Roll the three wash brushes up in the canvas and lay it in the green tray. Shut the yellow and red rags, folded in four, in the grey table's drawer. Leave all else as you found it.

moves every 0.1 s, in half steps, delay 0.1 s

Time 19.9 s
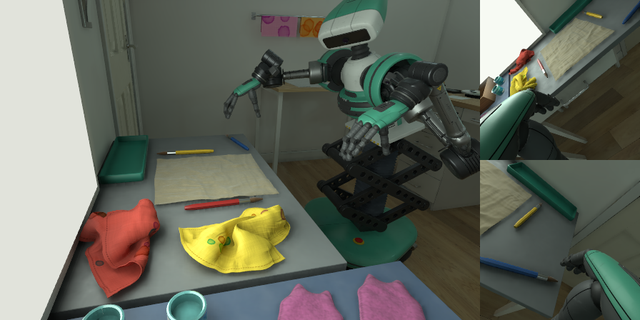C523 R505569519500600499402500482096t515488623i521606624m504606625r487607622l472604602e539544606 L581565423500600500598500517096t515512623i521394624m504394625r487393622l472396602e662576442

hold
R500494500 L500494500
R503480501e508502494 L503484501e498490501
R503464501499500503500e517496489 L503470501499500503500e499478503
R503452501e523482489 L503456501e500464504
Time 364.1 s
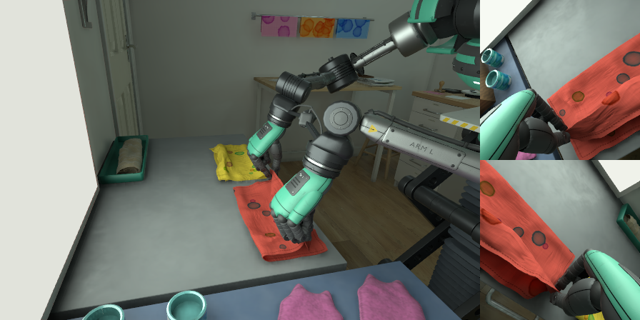C523 R522581417528594521408532478000t515538625i516552626m507545562r490543556l478542551e577526485 L530582356531595507592468521000t515461626i517448626m506456567r490458559l479460553e614540321

R510510502497500508500 L507510501499500507500
R507510501496500511500 L504508500498500510500
R505510502497500512500 L504508500497500512500
R505508502496500515500 L503508501496500515500
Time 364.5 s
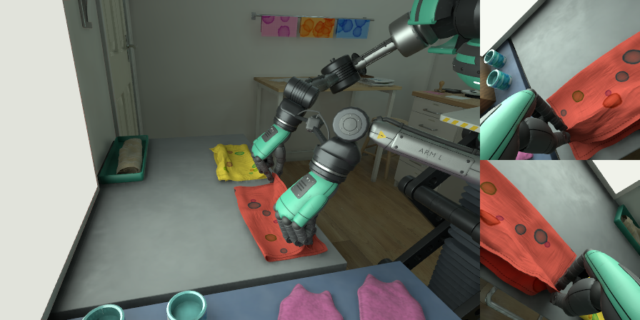C523 R524584417519596519405523478000t515538625i516552626m507545562r490543556l478542551e580527488 L531584356523597505595477522000t515461626i517448626m506456567r490458559l479460553e617542320

R505508502497500517500 L504506503495500518500
R505508502496500520500e511498519 L503504501495500518500
R504508500495500518500 L503504501495500518500e522506485
R503506501495500518500 L502506499495500518500
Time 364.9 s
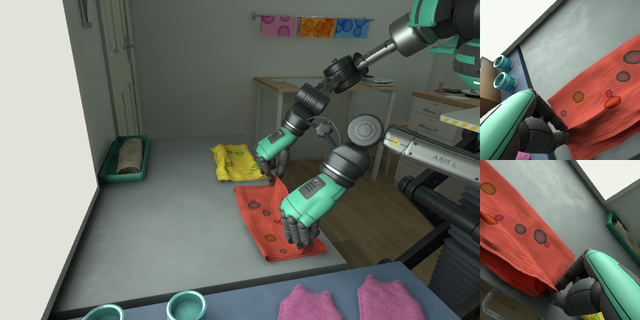C523 R524586417508598516403512477000t515538625i517552626m507545562r490543556l478542551e583527492 L531585357512599503597488522000t515461626i517448626m506456567r490458559l479460553e622544317

R503504501496500515500 L502504499497500517500
R504504500497500512500 L503504501497500512500
R503502501497500508500 L501502502497500508500
R500502500
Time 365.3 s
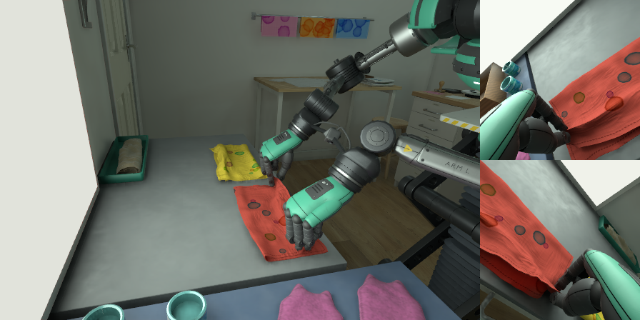C523 R524586417499599514403502477000t515538625i517552626m507545562r490543556l478542551e585527494 L531586356502600500597498522000t515461626i517448626m506456567r490458559l479460553e625545316

L500500500
hold
hold
hold
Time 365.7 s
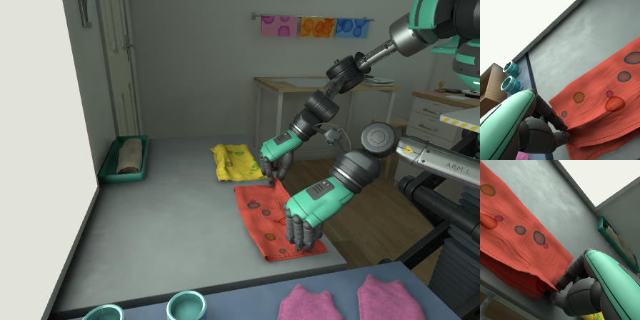C523 R524587417499599514403502477000t515538625i517552626m507545562r490543556l478542551e585527494 L530586356502600500597498523000t515461626i517448626m506456567r490458559l479460553e626545316

hold
L500500500
R500500500
R500502500501500502500 L500502500
Rt501515495 Li501509497
Rt501512496i502490496m500500502r500499501l500499501 Lt500492498i500507498m500500501r500501501l500500501
R501498502t500505498i500498499m500499506r500498503l501498503 L500498500t500497498i500501499m500501504r500500502l500500503
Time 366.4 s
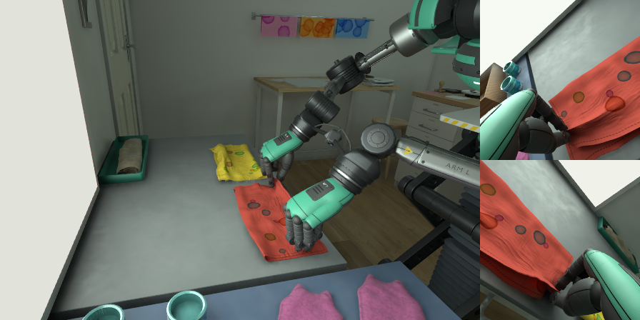C523 R524587417498599514403501477000t515538625i517552626m507545563r490543556l478542551e585527494 L530587356502600500597498522000t515461626i517448626m506456567r490458559l479460553e626545316

Rt500499499i500504500m500499510r500497507l501498507 Lt500501499i499496500m500500506r500503504l500501503
R500498500t500498500i499505500r500499506l501498507 L500496500t500502499i499495500m500500506r500503504
Rt500498500i499505500m500500506r500499504 Lt500501498i499493499r500502504l500500502
Rr500500502 Li499492498r500500502l500500502
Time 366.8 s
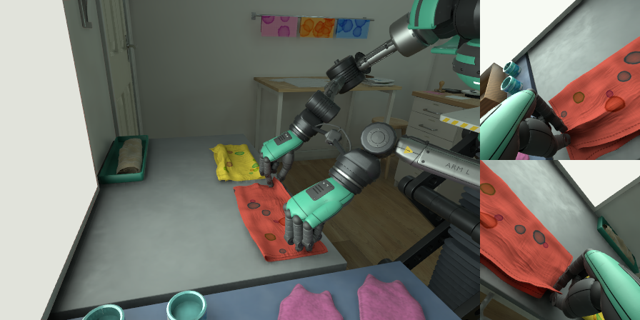C523 R524587417498599514403501477000t515537625i516556626m507544572r490541563l479539558e585527494 L530586357502600500597498522000t515464625i516448626m506456573r490461563l478461557e626545316

R500498500i500501500r500500502l500500502 Li500495498
Rr500500502l500500501 Lt500501500i499497500r500499501
R503500501r500500502 L503500501r500499501l501500501
Rt500499500i500501500 L504502500t500503501i499498501r500499501
